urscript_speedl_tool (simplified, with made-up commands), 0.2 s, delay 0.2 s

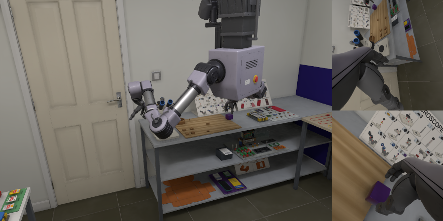R 543 770 2105, 0 100 0, -39 0 92, 66, tips 15 6 124, 24 87 125, 5 87 126, -11 40 66, -27 38 59. L -198 525 1403, -42 90 7, -61 -23 -76, 96, tips 15 12 123, 26 -106 124, 5 -106 125, -16 -106 122, -40 -102 103. Base. Camera 1639, -2 33 94, 100 5 0

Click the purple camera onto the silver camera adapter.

right: speedl(in_tool([0.000, 0.001, 0.068, 0.00, 0.00, 0.00]), a=5)
right: rq_move(80)
right: set_thumb([0.000, 0.000, 0.000])
right: set_index([0.000, 0.000, 0.000])
right: set_middle([0.000, 0.000, 0.000])
right: set_ring([0.000, 0.000, 0.000])
right: set_little([0.000, 0.000, 0.000])
left: speedl(in_tool([0.000, 0.000, 0.000, 0.00, 0.00, 0.00]), a=5)
left: rq_move(1)
left: set_thumb([0.000, 0.000, 0.000])
left: set_index([0.000, 0.000, 0.000])
left: set_middle([0.000, 0.000, 0.000])
left: set_ring([0.000, 0.000, 0.000])
left: set_little([0.000, 0.000, 0.000])
set_base([0.000, 0.000, 0.00])
